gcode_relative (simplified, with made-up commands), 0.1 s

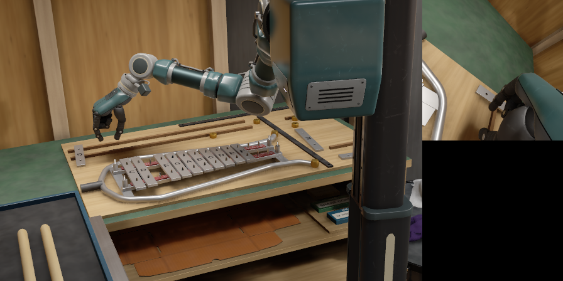R 488 -526 84, 8 -11 -99, 98 18 6, 16, tips 15 25 124, 15 69 126, 6 43 74, -10 40 66, -21 39 59. Base. Camera 329 1115 692, -7 -93 -37, -99 10 -5

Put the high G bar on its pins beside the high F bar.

G91 G1 X21.9 Y-5.1 Z-0.7 A0.0 B0.0 C0.0 S16.2
